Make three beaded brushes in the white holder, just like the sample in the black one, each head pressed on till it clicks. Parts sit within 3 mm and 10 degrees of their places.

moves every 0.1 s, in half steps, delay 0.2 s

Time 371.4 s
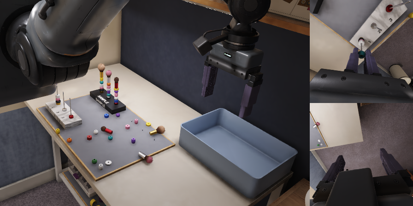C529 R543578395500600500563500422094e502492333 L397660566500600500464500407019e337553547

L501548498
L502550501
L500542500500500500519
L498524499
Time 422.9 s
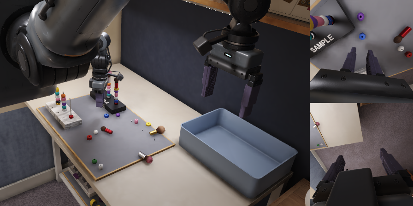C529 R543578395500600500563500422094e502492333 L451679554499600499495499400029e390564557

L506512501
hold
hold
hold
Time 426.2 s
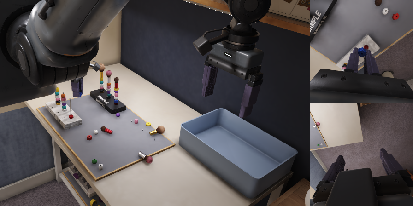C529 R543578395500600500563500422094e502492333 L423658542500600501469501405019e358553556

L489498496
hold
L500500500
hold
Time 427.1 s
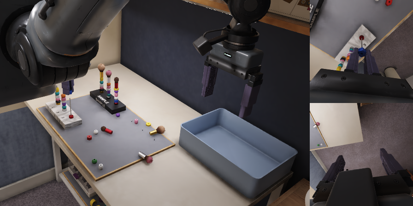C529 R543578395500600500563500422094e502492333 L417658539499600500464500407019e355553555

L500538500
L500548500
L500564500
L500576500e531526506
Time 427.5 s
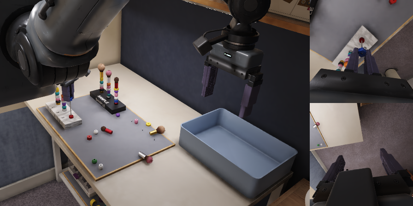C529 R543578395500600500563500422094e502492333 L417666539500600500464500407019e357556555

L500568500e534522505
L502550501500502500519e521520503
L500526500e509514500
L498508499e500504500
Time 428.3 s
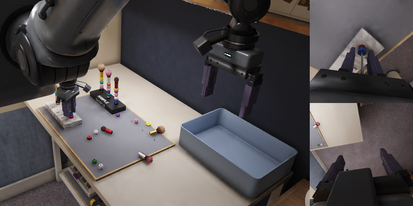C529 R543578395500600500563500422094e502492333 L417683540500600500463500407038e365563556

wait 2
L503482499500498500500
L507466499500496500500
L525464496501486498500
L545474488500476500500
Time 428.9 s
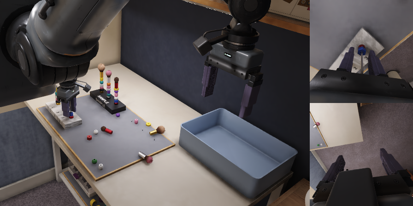C529 R543578395500600500563500422094e502492333 L417682539500600500464500407038e364562556

L561486483500468500500
L571496482500464500500
L570500481500462500500
L571500482500462500500
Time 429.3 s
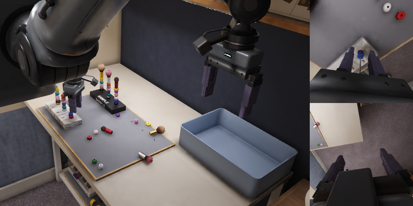C529 R543578395500600500563500422094e502492333 L427676537500600500480501402038e370562557

L567502477500462500500e570512497
L564504471500464500500e566510495
L548510458500466500500
L530518448500470500500
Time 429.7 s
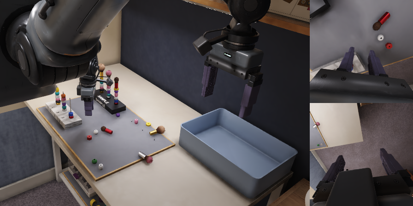C529 R543578395500600500563500422094e502492333 L444676532500600500512500401038e390566557

L514532449500480500500
L502542462500488500500
L498530478
L498512495501498498500
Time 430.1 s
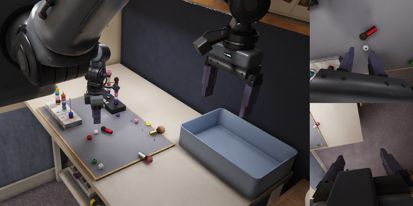C529 R543578395500600500563500422094e502492333 L450680523500600500530500405038e396571555

hold
hold
hold
L501514498
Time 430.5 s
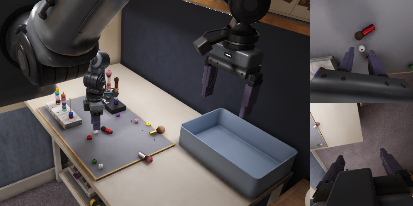C529 R543578395500600500563500422094e502492333 L449684520500600501533500406038e398574554

L502528496497500501500
L502538496
L500538500
L500526500
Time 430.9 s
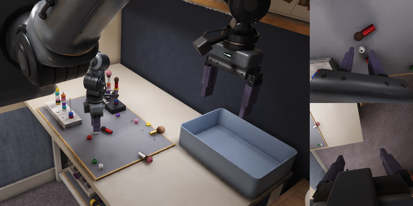C529 R543578395500600500563500422094e502492333 L450688520500600500533500406038e398575553

L500512500500502500500
hold
hold
L500500500500500500478
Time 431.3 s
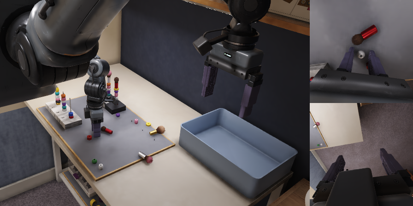C529 R543578395500600500563500422094e502492333 L450693519500600499532499405038e399579552

hold
hold
hold
hold
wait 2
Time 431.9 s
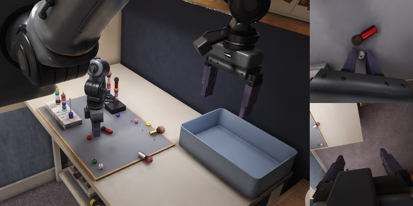C529 R543578395500600500563500422094e502492333 L450693519500600499532499405019e399579552

hold
L497486501
L494470503500502500500
L483456511500512500500
L469448520500520500500
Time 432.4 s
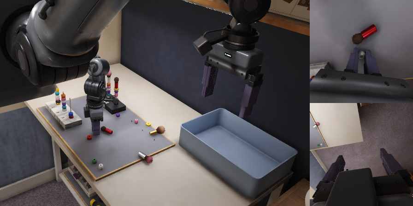C529 R543578395500600500563500422094e502492333 L449691520500600499532499405019e399578552

L457442529500528500500
L449440531501532503500
L446440532501534503500e437450516
L447440530500534500500e431450510
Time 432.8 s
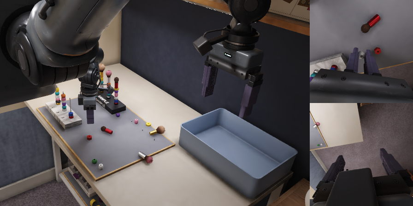C529 R543578395500600500563500422094e502492333 L442679525500600500515500401019e390570556

L448440533500534500500e427456504
L448444533499534502500e428460499
L449450531499532502500
L450456530500530500500
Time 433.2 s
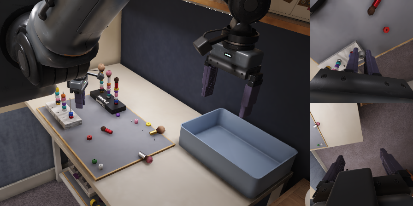C529 R543578395500600500563500422094e502492333 L430666532500600500489500401019e375559558

L459470525500526500500
L472484519500520500500
L485494510500512500500
L494498503
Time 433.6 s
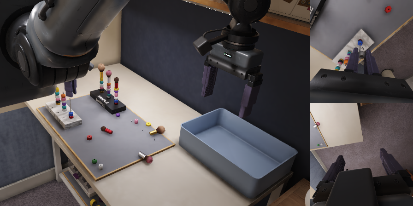C529 R543578395500600500563500422094e502492333 L420658538500600500468500405019e359554556

hold
hold
L499514502502500501500
L499528502
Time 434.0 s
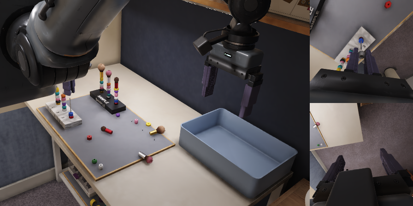C529 R543578395500600500563500422094e502492333 L419657539500600500464500407019e356553555

L500528500
L500524500
L499530502
L500544500
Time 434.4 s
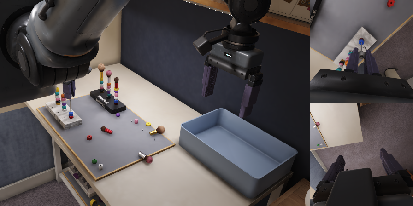C529 R543578395500600500563500422094e502492333 L419663539500600501464501407019e358555556

L500558500
L500566500500500500500
L500558500
L500542500500500500519e520516502
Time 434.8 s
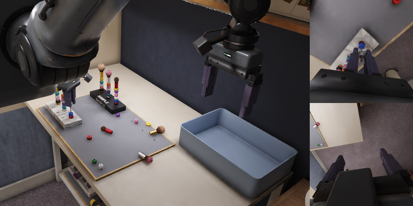C529 R543578395500600500563500422094e502492333 L419673539499600501464500407019e361559556

L500522500e512504502
hold
hold
hold
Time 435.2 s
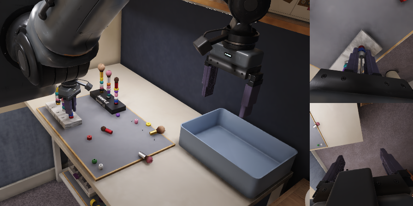C529 R543578395500600500563500422094e502492333 L419681539499600500464500407019e366562557

hold
hold
hold
L502482501
L510466499
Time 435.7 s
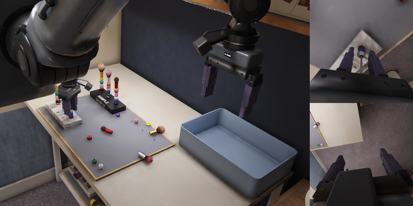C529 R543578395500600500563500422094e502492333 L419681539499600500464500407038e366562557

L540466494
L573474487
L595486484
L602494485
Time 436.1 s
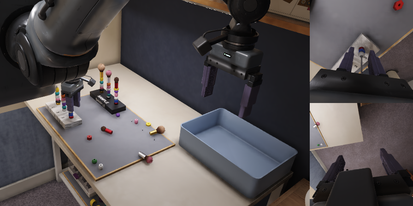C529 R543578395500600500563500422094e502492333 L427674537499600500464500407038e371561558

L604500488
L607504497e601504491
L605508505
L605510512
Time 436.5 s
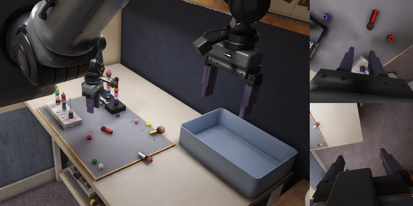C529 R543578395500600500563500422094e502492333 L447674535499600500464500407038e388563558

L601512519499500497500
L599514527
L598518533
L594524533
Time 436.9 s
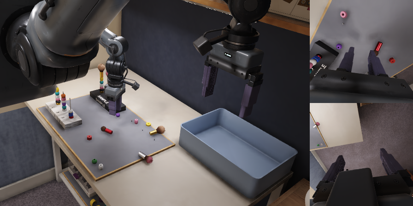C529 R543578395500600500563500422094e502492333 L473676539500600500464500407038e413566551

L575532529
L551536523
L526526512
L508510507
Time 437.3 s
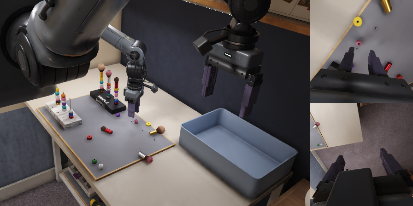C529 R543578395500600500563500422094e502492333 L489682544500600500464499407038e426570543

L498502504
hold
hold
hold
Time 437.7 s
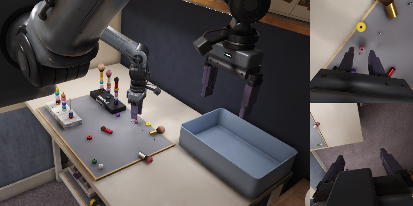C529 R543578395500600500563500422094e502492333 L491684546500600500464500407038e430573539

L501514498
L502528496
L502538496
L500538500
L500528500
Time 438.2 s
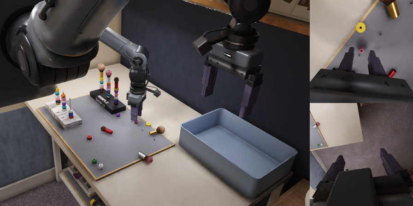C529 R543578395500600500563500422094e502492333 L491688545500600500464500407038e432576537

L500514500
hold
hold
L502500501500500500475
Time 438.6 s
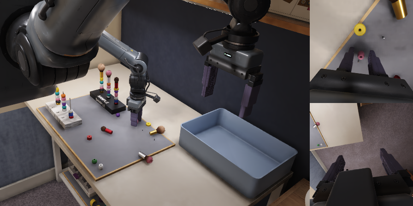C529 R543578395500600500563500422094e502492333 L491694545500600500464500407038e433579535

hold
L500500500
hold
hold
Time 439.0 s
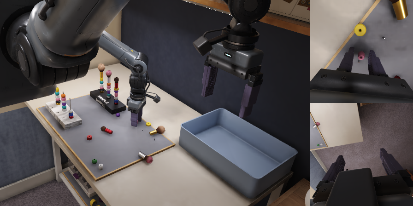C529 R543578395500600500563500422094e502492333 L491694545500600500464500407034e433579534

hold
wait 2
L496484500
L490466501
L468448508
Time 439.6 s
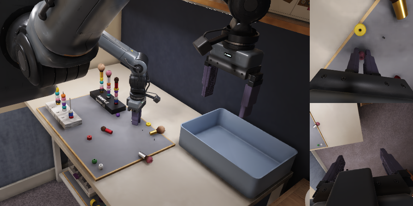C529 R543578395500600500563500422094e502492333 L491694545500600500464500407016e433579534

L447440510
L431436515
L427436513
L424436511
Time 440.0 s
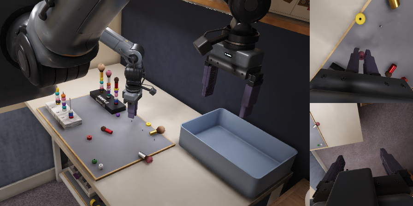C529 R543578395500600500563500422094e502492333 L482682547501600500464501407016e419568548

L422440510
L419444506e420456529
L417450502
L412458495
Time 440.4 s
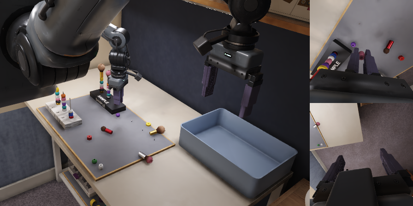C529 R543578395500600500563500422094e502492333 L468669549501600500464501407016e405561555

L407468486
L406476481
L406484476
L407492470
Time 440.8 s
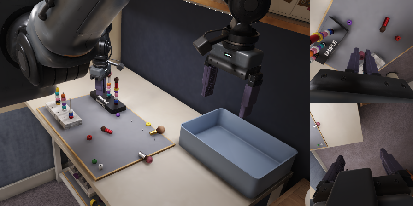C529 R543578395500600500563500422094e502492333 L448659548501600500464500407016e384554559

L409498466
L422502471
L439502478
L465500485
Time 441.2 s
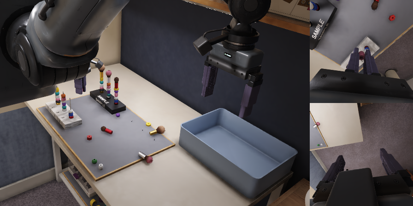C529 R543578395500600500563500422094e502492333 L427657542500600500464500407016e364553557

L487500495
L498500499
hold
hold
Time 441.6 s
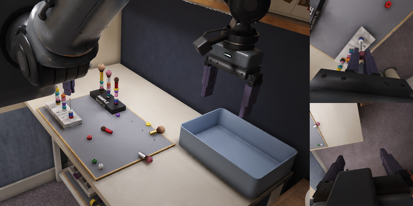C529 R543578395500600500563500422094e502492333 L419657539500600500464500407016e355554555

hold
L502516501e511496504
L502530501e519504503
L504530502
L500528500
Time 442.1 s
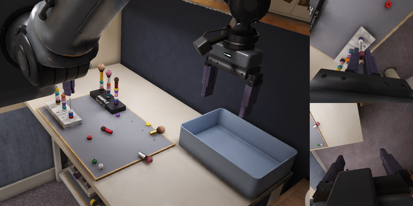C529 R543578395500600500563500422094e502492333 L418659539500600500464500407016e356554555

L499542502
L500558500
L500558500
L500548500500500500522
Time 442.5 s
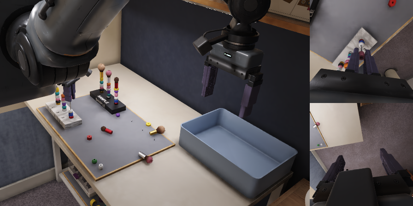C529 R543578395500600500563500422094e502492333 L419666539500600500464500407016e359556556

L500528500
hold
hold
hold
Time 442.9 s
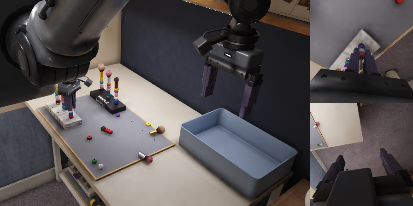C529 R543578395500600500563500422094e502492333 L419677539500600500464500407017e363561556

hold
hold
hold
L500480500
L506462497500502500500
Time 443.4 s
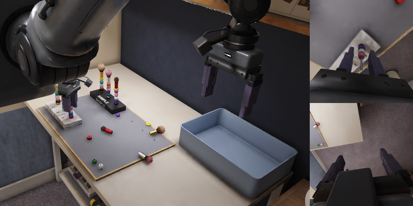C529 R543578395500600500563500422094e502492333 L419677539500600500464500407038e363561556

L528464486500506500500
L552478476500512500500e553494511
L575494488500518500500e582496513
L586510513502524501500e591506509
